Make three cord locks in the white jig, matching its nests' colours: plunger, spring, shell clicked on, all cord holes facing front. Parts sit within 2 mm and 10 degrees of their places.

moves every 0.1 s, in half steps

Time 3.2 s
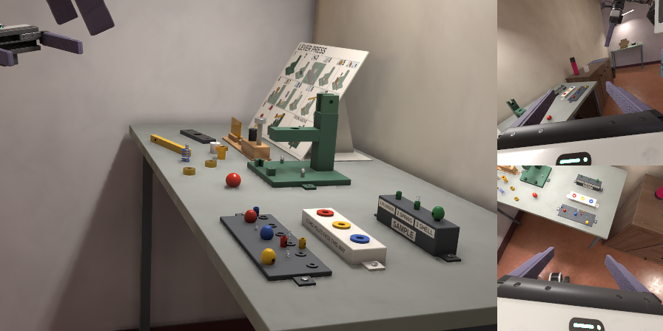C514 R458506416536590524549504413128e408460330 L412522525576507435435514425128e302551536

hold
B501500497
B504500488
B508500475
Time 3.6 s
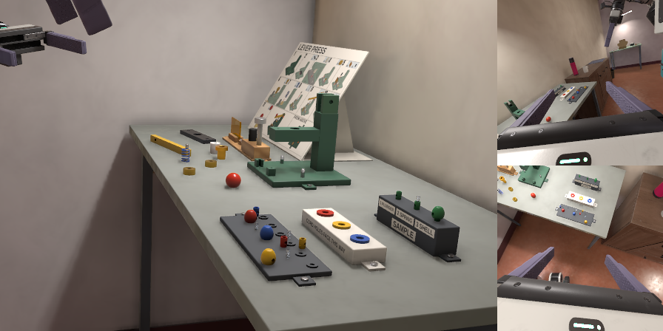C514 R458506414537590524547504412128e407460329 L415522524574507433433514427128e304551537

B511500463
R500500498 L502500500 B514499452
R500500498 L502500498 B517499443
B520499436
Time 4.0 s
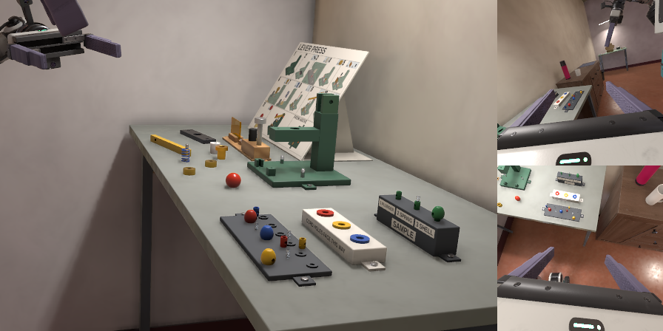C514 R457506400540590518533504406128e395460325 L433522515563507423423514438128e323551545

B521499430
R500500498 B522498426
B523498425
B523498426
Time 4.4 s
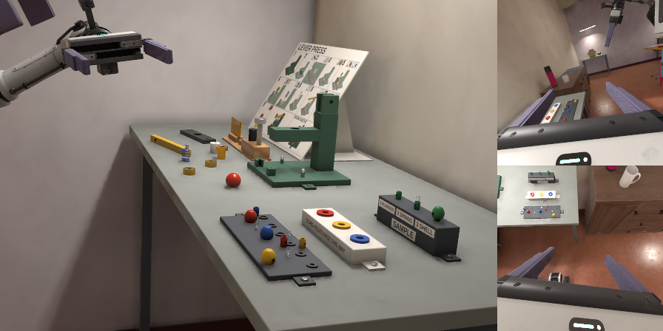C514 R454506380543590508511504401128e376460322 L456522499544507410411514458128e356551552

B522499428
L500500500 B520499432
B518499439
R500500500 B516499448
